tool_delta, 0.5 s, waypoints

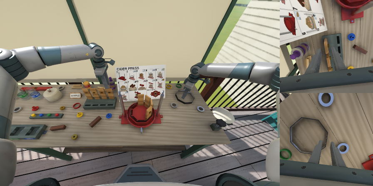R 371 583 520, 0 100 0, -65 0 -76, 28. L -248 473 533, 0 100 0, 1 0 -100, 34. Base. Head -1 46. Camera 664, 0 72 69, 100 0 0

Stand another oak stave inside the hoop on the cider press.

R500500500 L501500545 B500500500
